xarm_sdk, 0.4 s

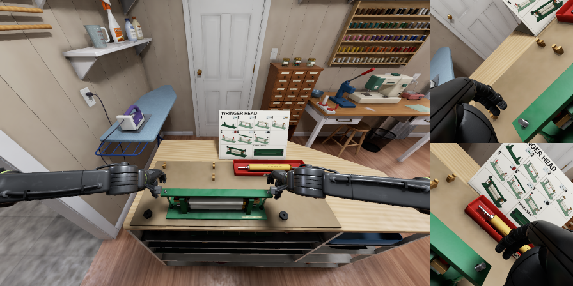R 446 -221 180, -2 0 -100, 100 2 -2, 51, tips 13 7 105, 20 71 106, 6 70 106, -8 34 51, -18 32 46. L 445 216 183, -3 0 -100, -100 8 3, 51, tips 13 -7 105, 20 -71 105, 6 -71 106, -9 -35 50, -19 -34 46. Base. Camera 139 0 669, 76 1 -65, 1 -100 0
right.set_servo_cartesian([445.5, -221.0, 180.4, -178.6, 0.1, 91.4])
right.set_gripper_position(541)
right.move_thumb(12.7, 6.6, 104.9)
right.move_index(20.5, 70.6, 105.8)
right.move_middle(5.7, 70.5, 106.0)
right.move_ring(-8.0, 34.0, 50.8)
right.move_little(-17.7, 32.4, 45.6)
left.set_servo_cartesian([444.9, 215.7, 182.7, 178.3, 0.0, -94.4])
left.set_gripper_position(537)
left.move_thumb(13.0, -7.4, 104.7)
left.move_index(20.2, -71.0, 105.4)
left.move_middle(5.8, -70.9, 105.8)
left.move_ring(-8.8, -34.8, 50.0)
left.move_little(-18.5, -33.6, 45.7)
base.move(0.0, 0.0, 0.0)

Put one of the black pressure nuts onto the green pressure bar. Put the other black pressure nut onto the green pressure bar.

right.set_servo_cartesian([418.8, -286.0, 167.6, -170.3, 0.3, 97.6])
right.set_gripper_position(604)
right.move_thumb(12.6, 4.6, 104.3)
right.move_index(20.5, 73.9, 105.7)
right.move_middle(5.6, 73.6, 105.9)
right.move_ring(-8.0, 33.9, 53.8)
right.move_little(-18.1, 32.5, 49.3)
left.set_servo_cartesian([423.4, 272.9, 182.1, 171.7, 0.1, -111.2])
left.set_gripper_position(605)
left.move_thumb(12.8, -4.2, 104.6)
left.move_index(20.1, -74.1, 105.3)
left.move_middle(5.8, -74.3, 105.7)
left.move_ring(-8.4, -34.2, 55.2)
left.move_little(-17.5, -32.8, 49.4)
base.move(0.2, -0.1, 0.0)
